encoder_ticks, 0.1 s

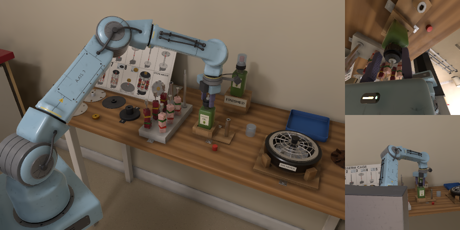R joints -16 54 -52 74 18 85 138, 668 -97 143, 1 1 -100, -32 -95 -1, 47. Torso joints 500. Base. Camera -34 -664 701, 55 61 -56, 74 -68 -1
1861,2661,1458,2890,2256,3012,3616,47,500,0,0,2048

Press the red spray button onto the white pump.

1861,2661,1459,2890,2256,3012,3615,47,500,0,0,2048
